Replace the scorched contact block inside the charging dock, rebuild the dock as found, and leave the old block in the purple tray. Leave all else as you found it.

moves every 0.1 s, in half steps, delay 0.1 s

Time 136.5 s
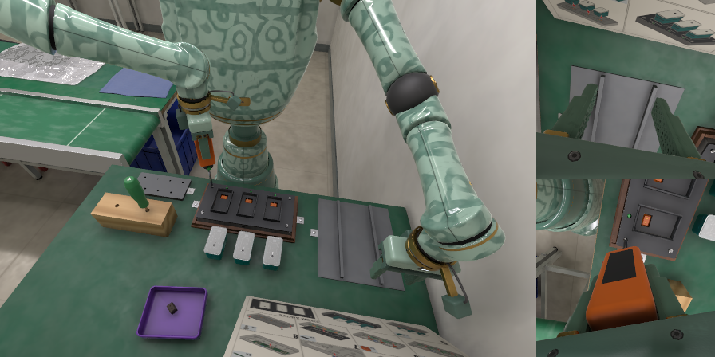C550 R468607367500600499532499405042e404522352 L575620292500600500401500515059e581560364

hold
R497512499
hold
hold
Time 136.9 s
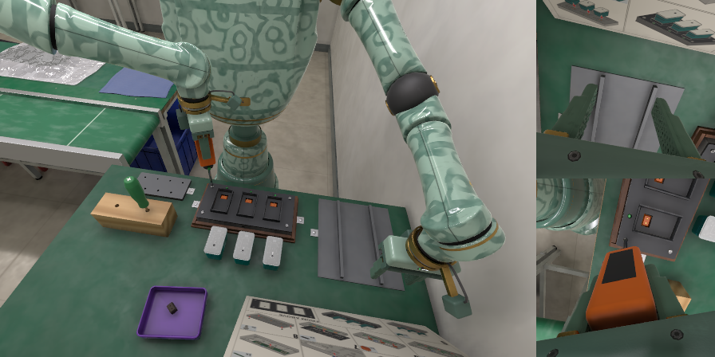C550 R468607367500600499533499406042e404522352 L575620293500600500401500515059e581560364

hold
hold
L478504507
L458510515
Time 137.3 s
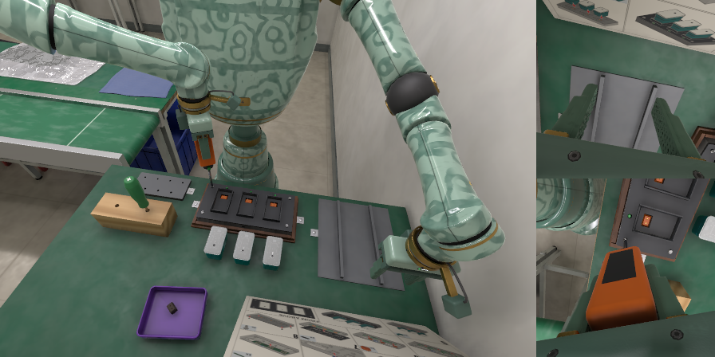C550 R468607367500600499533499406042e404522352 L575620293500600500401500515059e581560364

L437518524
L420522530500498500500
R500506500500498500500 L407524533
R500498500500492500500 L404524535
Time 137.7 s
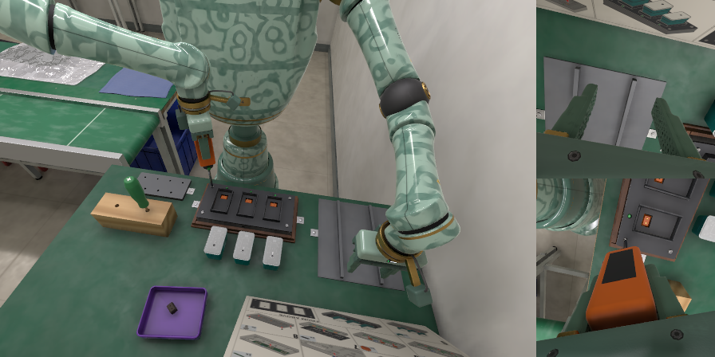C550 R468607367500600499533499405042e404522352 L562623297500600500401500515059e579565368

R498486501 L407524536
R498472501500498500500 L407524536
R500456500 L405524537
R497450499 L405524537
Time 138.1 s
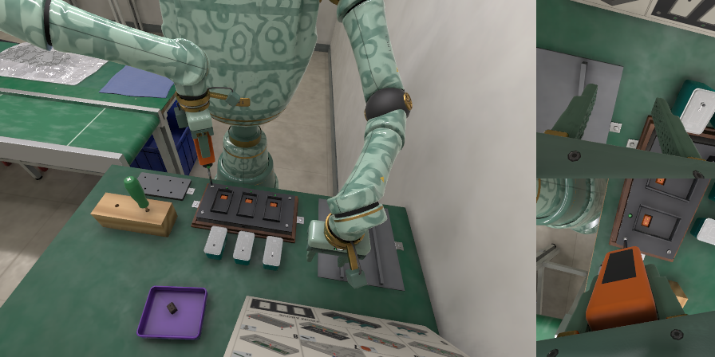C550 R468604367500600499536499407042e404520352 L542629305501600500401501514059e573572370

R482458497500502500500 L410522534
R460470493500506500500 L416520532
R432482486500516500500 L433516526
R411492483501524502500 L454510517
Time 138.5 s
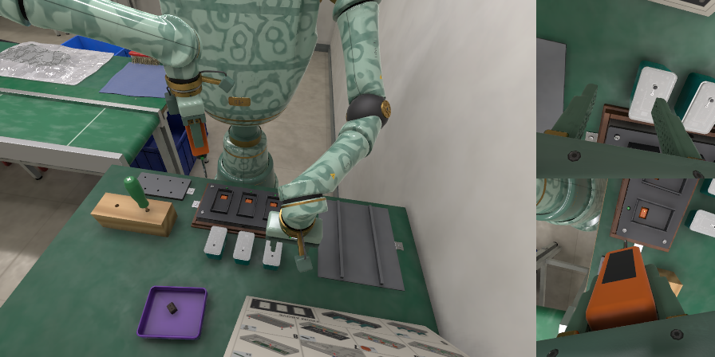C550 R464596366500600499534499406042e397513355 L522634312500600500401500514059e564576371

R400498481501526502500 L476506511
R397498480500524500500
R398498477500524500500
R398498475499524503500
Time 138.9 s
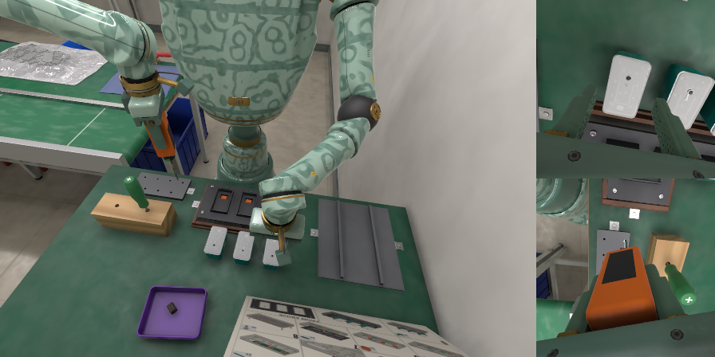C550 R443595362501600500517499401042e376512369 L516636314500600500401500514059e560577371

R404498464499524503500
R409498451499524503500e452520562
R419500440501522502500e470518545
R431500437501520502500e487506520
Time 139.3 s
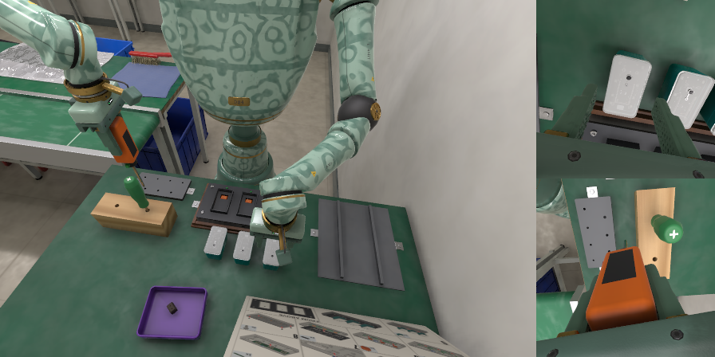C550 R422595354501600499499499400042e362514385 L516636315500600500401500514059e561577371

R451498446498516501500e497498507
R468498461498510501500
R484498482
R494496494
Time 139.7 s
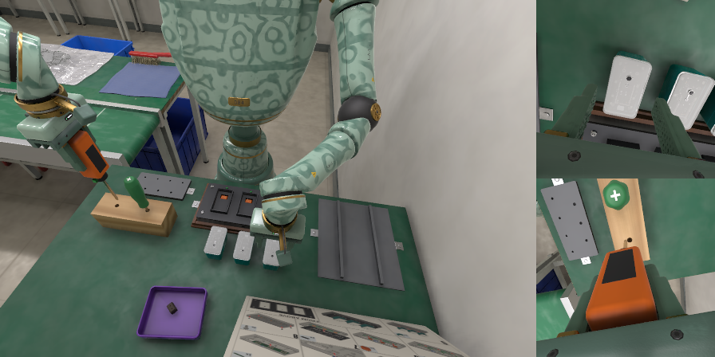C550 R412595343501600500488500401042e360515388 L516636314500600500401500514059e561577371

hold
hold
hold
L500516500
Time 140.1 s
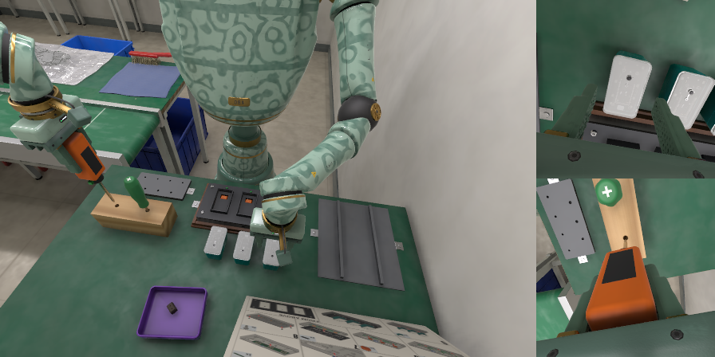C550 R410595342500600500487500401042e360515388 L516636314500600500401500514059e561577371

L500532500
L498544501498502501500
L498548501
L501542502
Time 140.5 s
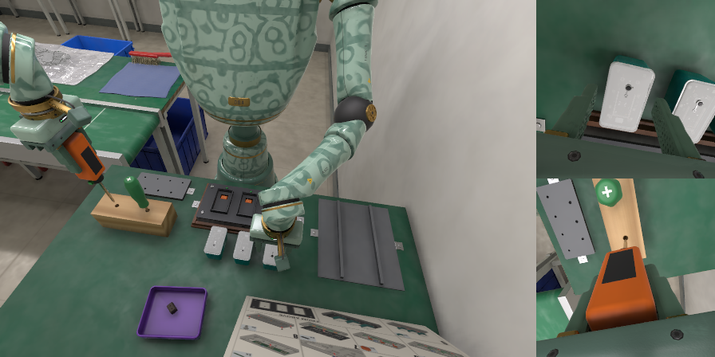C550 R410595342500600500487500401042e360515388 L516644314500600500401500515059e559578372

L501530502
L501516502
hold
hold
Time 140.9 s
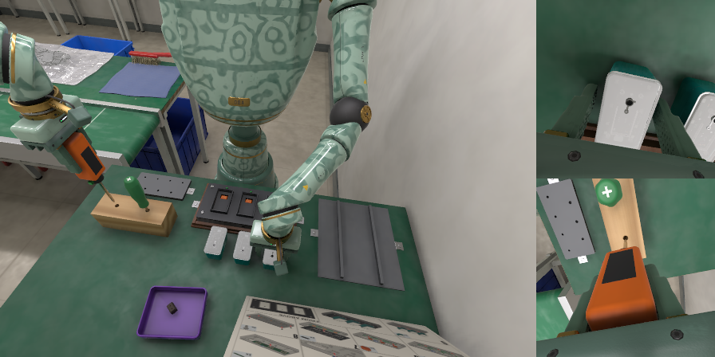C550 R410595342500600500487500401042e360515388 L516649314500600500401500515059e556579373

L500498500500500500460
L500498500500500500460
L500498500500500500460
L501500502500500500490
L501500502500500500490
L501500502500500500490
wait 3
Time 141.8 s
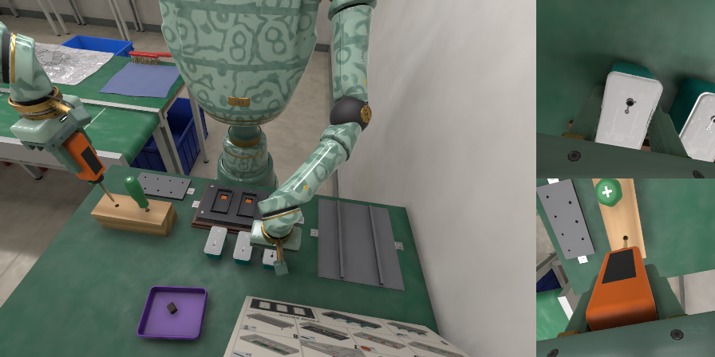C550 R410595342500600500487500401042e360515388 L516649314500600500401500515042e556579372

hold
R501510502 L501476502
R501522502 L500454500
R501522502 L499436498
R501518502 L499430503
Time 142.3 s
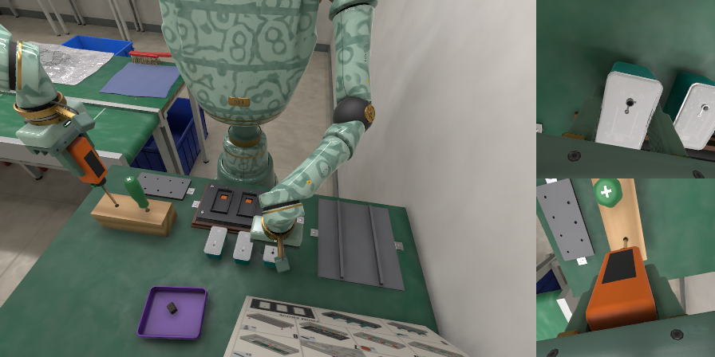C550 R410598342500600500487500401042e361516388 L516643314500600499401500515042e558579372

R501518502 L501444521
R500516500 L500464545
R501516502 L501486573
R501518502498500501500 L501500594502498499500
